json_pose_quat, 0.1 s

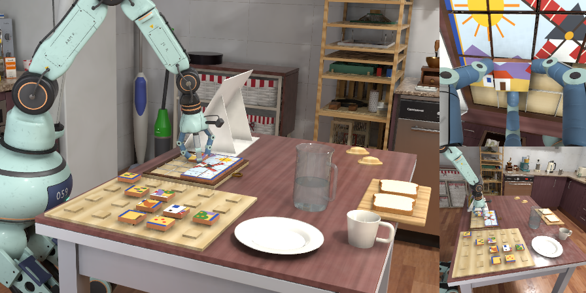R 402 206 33, 12 15 -98, -62 -76 -19, 52, tips 0 -36 146, 30 17 146, -27 16 146. Base. Camera 852 -1445 527, -22 94 -26, 97 23 4
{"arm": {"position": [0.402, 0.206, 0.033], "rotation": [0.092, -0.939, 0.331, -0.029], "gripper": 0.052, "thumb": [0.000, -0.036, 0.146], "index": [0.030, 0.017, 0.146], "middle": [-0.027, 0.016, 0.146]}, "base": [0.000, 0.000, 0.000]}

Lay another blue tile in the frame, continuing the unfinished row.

{"arm": {"position": [0.400, 0.206, 0.033], "gripper": 0.037, "thumb": [0.000, -0.029, 0.145], "index": [0.023, 0.011, 0.144], "middle": [-0.023, 0.014, 0.145]}}
